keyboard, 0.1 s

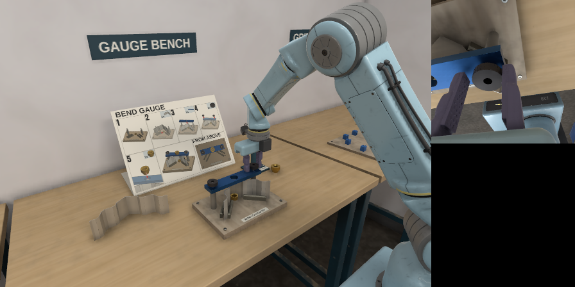R 120 379 727, 0 100 0, 83 0 55, 39. Camera 492, -1 39 92, 100 3 0

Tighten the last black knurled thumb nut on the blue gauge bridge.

> z5
